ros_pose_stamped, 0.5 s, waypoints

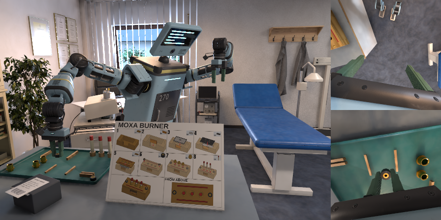R 33 -754 84, -2 0 -100, -85 -52 2, 24. L 428 60 373, 0 0 -100, 0 100 0, 110. Base. Camera 1073 -1267 512, -61 77 -21, 79 62 -1
right_pose: {position: {x: 0.0331, y: -0.7539, z: 0.0837}, orientation: {x: 0.871, y: -0.491, z: -0.009, w: 0.007}}
right_gripper: {position: 0.0243}
left_pose: {position: {x: 0.4280, y: 0.0603, z: 0.3730}, orientation: {x: 0.000, y: -1.000, z: 0.000, w: 0.001}}
left_gripper: {position: 0.1100}
base: {forward: 0.0000, left: 0.0000, turn_left: 0.000}

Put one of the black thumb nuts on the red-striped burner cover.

right_pose: {position: {x: 0.1605, y: -0.6040, z: 0.1162}, orientation: {x: 0.871, y: -0.491, z: -0.004, w: 0.006}}
right_gripper: {position: 0.0144}
left_pose: {position: {x: 0.4280, y: 0.0603, z: 0.3734}, orientation: {x: 0.000, y: -1.000, z: 0.001, w: 0.000}}
